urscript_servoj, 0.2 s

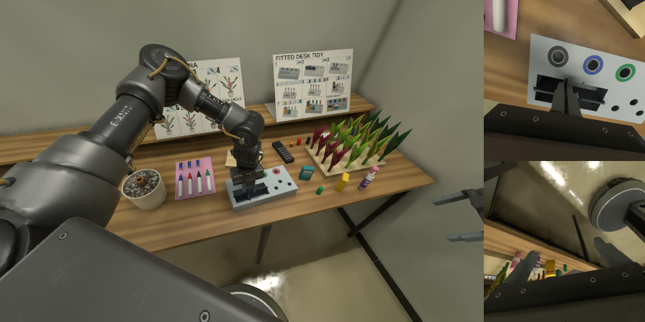R joints 97 54 -109 67 -72 33 16, 559 -452 133, 0 42 -91, -100 0 0, 110. L joints 101 17 -124 107 -57 2 37, 483 156 60, 0 0 -100, 65 -76 0, 3. Torso joints 673. Base. Head 22 47. Camera 124 30 628, 63 25 -73, 37 -93 0
servoj([1.6848, 0.9363, -1.8979, 1.1669, -1.2631, 0.5771, 0.2797]) # right
rq_move(0) # right
servoj([1.7609, 0.3019, -2.1719, 1.8616, -1.0031, 0.0284, 0.6431]) # left
rq_move(248) # left
set_torso([0.673])
set_base([0.000, 0.000, 0.0000])
set_head([0.3818, 0.8214])

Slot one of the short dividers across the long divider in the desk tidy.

servoj([1.7608, 0.3021, -2.1718, 1.8625, -1.0028, 0.0270, 0.6437]) # left
rq_move(213) # left
set_base([0.000, 0.000, -0.0001])
set_head([0.3813, 0.8197])
